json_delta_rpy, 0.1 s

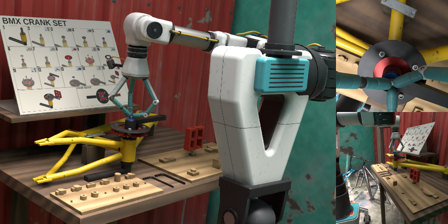R 549 -38 152, 0 0 -100, 4 -100 0, 5, tips 0 -8 165, 9 4 166, -8 5 166. Base. Camera -675 800 531, 76 -61 -22, -60 -79 11

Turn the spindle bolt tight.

{"arm": {"rotation": {"roll": 0.0, "pitch": 0.0, "yaw": 11.9}, "grip": 0.04, "thumb": {"thumb_x": 0.0, "thumb_y": -1.0, "thumb_z": 0.0}, "middle": {"middle_x": 0.0, "middle_y": 1.0, "middle_z": 0.0}}}
